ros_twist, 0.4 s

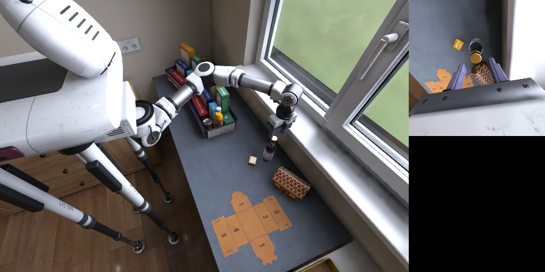R 807 -79 228, 0 -1 -100, 99 13 0, 53. Base. Camera 382 -534 921, 11 61 -78, 97 -25 -6

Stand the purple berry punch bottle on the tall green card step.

twist: {linear: {x: -0.002, y: 0.006, z: -0.105}, angular: {x: 0.00, y: 0.00, z: 0.00}}
gripper: {position: 0.038}
cmd_vel: {linear: {x: 0.000, y: 0.000}, angular: {z: 0.000}}
